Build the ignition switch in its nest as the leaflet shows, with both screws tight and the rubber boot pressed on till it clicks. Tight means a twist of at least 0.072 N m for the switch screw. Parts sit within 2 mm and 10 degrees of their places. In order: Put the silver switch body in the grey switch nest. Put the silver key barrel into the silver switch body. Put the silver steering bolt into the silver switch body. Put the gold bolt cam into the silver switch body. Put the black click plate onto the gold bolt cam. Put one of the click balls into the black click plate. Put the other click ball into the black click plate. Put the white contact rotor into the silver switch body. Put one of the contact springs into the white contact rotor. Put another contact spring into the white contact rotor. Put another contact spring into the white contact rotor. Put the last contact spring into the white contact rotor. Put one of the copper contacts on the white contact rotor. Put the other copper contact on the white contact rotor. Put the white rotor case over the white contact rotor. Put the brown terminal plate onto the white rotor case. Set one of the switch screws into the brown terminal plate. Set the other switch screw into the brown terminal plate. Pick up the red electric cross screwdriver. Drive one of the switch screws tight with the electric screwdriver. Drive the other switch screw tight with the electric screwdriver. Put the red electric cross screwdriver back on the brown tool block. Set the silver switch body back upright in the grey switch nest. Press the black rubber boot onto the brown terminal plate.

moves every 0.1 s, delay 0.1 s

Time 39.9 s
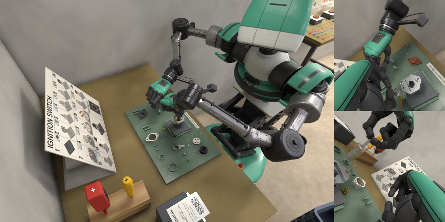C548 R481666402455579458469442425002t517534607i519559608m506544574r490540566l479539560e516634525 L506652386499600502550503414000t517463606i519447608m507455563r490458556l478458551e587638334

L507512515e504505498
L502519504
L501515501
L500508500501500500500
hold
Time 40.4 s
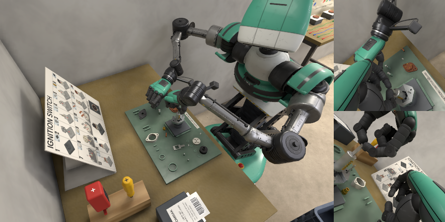C548 R481666402455579458469442425002t517534607i519559608m506544574r490540566l479539560e516634525 L507658390499600503551503414000t518463606i519447608m507455563r490458556l478458551e588640334

hold
hold
L500502499502498498500
L499502499503497497500
L499503499504496497500
L499503499504496497500
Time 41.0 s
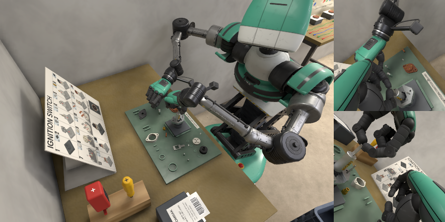C548 R481666402455579458469442425002t517534607i519559608m506544574r490540566l479539560e516634525 L507658390501600506553505415000t518463606i519446608m507455563r490458556l478458551e588641334

L499503499503497498500
Lt501494497r500499500
hold
hold
L499503499502499499500
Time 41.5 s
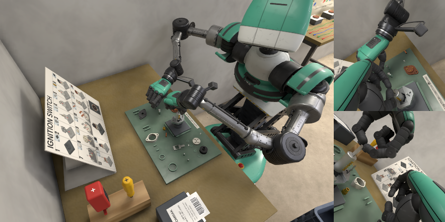C548 R481666402455579458469442425002t517534607i519559608m506544574r490540566l479539560e516634525 L507658390503600510556507417000t518463606i519447608m507455563r490457556l478458551e589641334

L499503498504498498500
L499503498504497497500
L500503498504497498500
L500503499
L500503499501499499500
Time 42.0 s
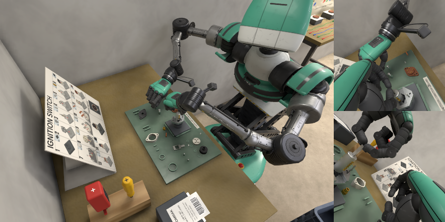C548 R481666402455579458469442425002t517534607i519559608m506544574r490540566l479539560e516634525 L507658390505599516559510420000t518463606i519447608m507455563r490457556l478458551e590643333

hold
hold
L499504500501500498500
L499505499503501497500
L499505499503501497500
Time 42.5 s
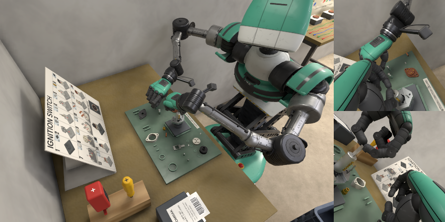C548 R481666402455579458469442425002t517534607i519559608m506544574r490540566l479539560e516634525 L507658390507598518560510420000t518463605i519447608m507455563r490457556l478458551e589643334

L499506499501500498500
L499507500
L500508499500500499500
L500509499
L499509499
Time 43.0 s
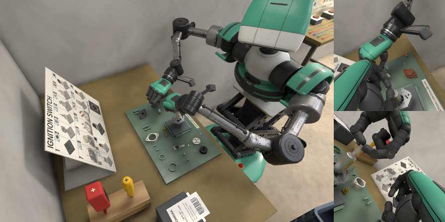C548 R481666402455579458469442425002t517534607i519559608m506544574r490540566l479539560e516634525 L507660390509598519560510420000t519461605i519449607m507455563r490457556l478458551e589644334

L499504500i501505498
L500503500
L501503500t500495498
L500503500i501505497
L500503500
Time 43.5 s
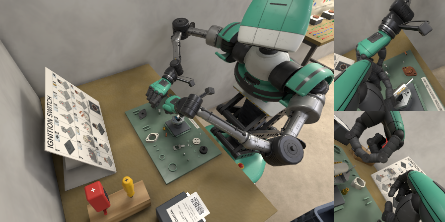C548 R481666402455579458469442425002t517534607i519559608m506544574r490540566l479539560e516634525 L507662390509598519560510420000t518461605i520449607m507455563r490457556l478458551e589645334

hold
Lt500496499i500504498m500499499r500499499
Lt500499500i500502499m500499500r499500500l501500501
L500501500m500501502r500501502l501501502
L500505500m500501504r500502503l501501503
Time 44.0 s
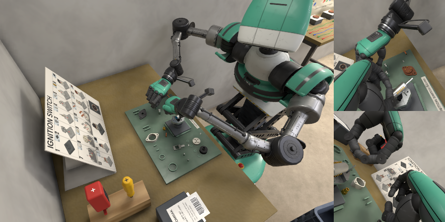C548 R481666402455579458469442425002t517534607i519559608m506544574r490540566l479539560e516634525 L507663390509598519560510420000t518461606i519449608m507455563r490457556l478458551e589645334

L501508500m500501504r500501503
L501509500l500500502
L501509500i500502499
L500509500m500500501r500501501
L500507500
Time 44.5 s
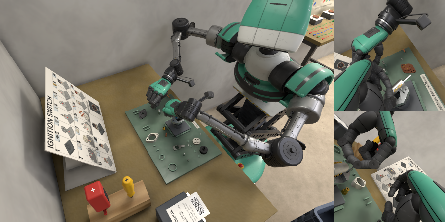C548 R481666402455579458469442425002t517534607i519559608m506544574r490540566l479539560e516634525 L507668390509598519560510420000t518461606i519449608m507456567r490458560l478459554e590648334

L500505500
Lt500499499
L500501500l501501500
hold
hold
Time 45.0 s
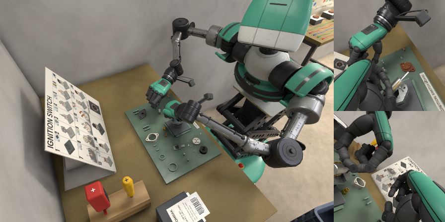C548 R481666402455579458469442425002t517534607i519559608m506544574r490540566l479539560e516634525 L507669390509598519560510420000t518461605i519450607m507456568r490459560l479460555e590648334

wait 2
Lt500499500i500499500m500500502r500500501l500500501
Lt500502500i500495500r500500502l500500503
Lt499504501i499492501m499499504l500500503
Li499493501r500500502l500500503
Li499494501m500500502r500500502
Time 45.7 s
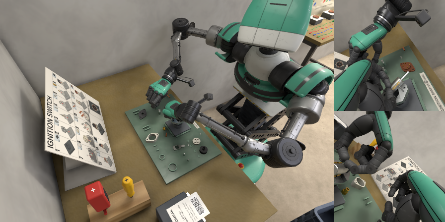C548 R481666402455579458469442425002t517534607i519559608m506544574r490540566l479539560e516634525 L507669390509598519560510420000t518464606i519444607m506456571r490459562l478460557e590648334

Lt500501500m500500502r500500502
Li499498500r500500502l501500501
Li499500500m500500501
Li500501500m500501501
Ll500501500
Lr500501501
L501496499t500506500i499494499
L501490498t500508501i499493499
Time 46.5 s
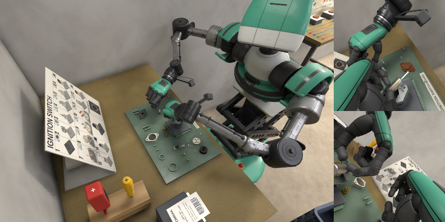C548 R481666402455579458469442425002t517534607i519559608m506544574r490540566l479539560e516634525 L507669390509598519560510420002t517466606i518440608m506457574r490460566l479461559e590648334

L500486494499501501500i499494500
L500489489497504502500t500503500
L500497480494508504500
L501504471492511506500
L501508463491513508500i500501500
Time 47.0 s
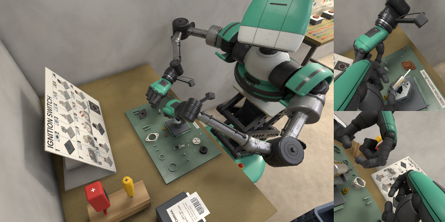C548 R481666402455579458469442425002t517534607i519559608m506544574r490540566l479539560e516634525 L507665383506599513553508416013t517473606i517433608m506457574r490460566l479461559e590646333

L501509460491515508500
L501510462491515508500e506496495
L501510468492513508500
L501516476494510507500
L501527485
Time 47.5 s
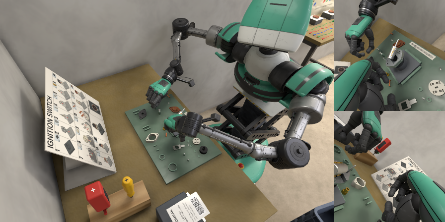C548 R481666402455579458469442425002t517534607i519559608m506544574r490540566l479539560e516634525 L507670366495600500533502406013t517473606i517434608m506457574r490460566l479461559e593645331

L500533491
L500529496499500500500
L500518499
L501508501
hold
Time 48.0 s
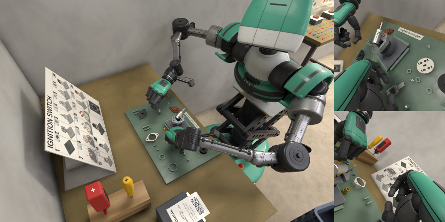C548 R481666402455579458469442425002t517534607i519559608m506544574r490540566l479539560e516634525 L507683361491600497528500404013t517473606i517434608m506457574r490460566l479461559e595650331

hold
hold
L500494500
L500489500
L500482500
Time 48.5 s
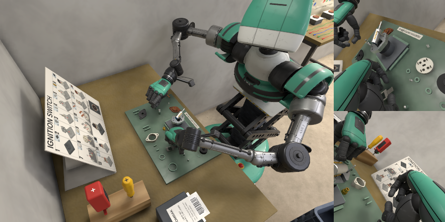C548 R481666402455579458469442425002t517534607i519559608m506544574r490540566l479539560e516634525 L507681361491600497528500404013t517473606i517434608m506457574r490460566l479461559e595650331

L500479500
L500480500
L500485500
L500491500
hold
